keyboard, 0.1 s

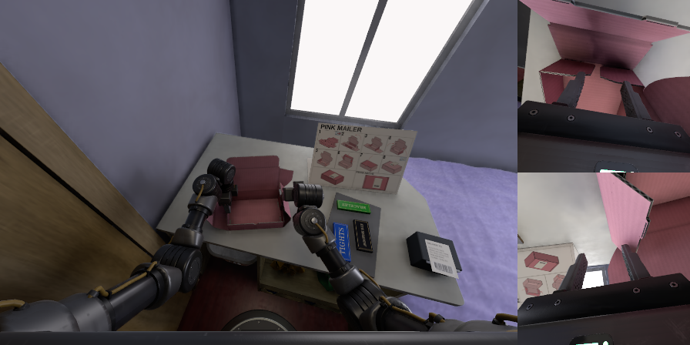R 140 649 463, -3 78 62, -100 0 -5, 56. L -127 703 445, 0 100 2, -1 -2 100, 58. Base. Head 0 49. Camera 780, 0 75 66, 100 0 0

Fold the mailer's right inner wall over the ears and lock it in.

R> a13 f7 s1 L> z2
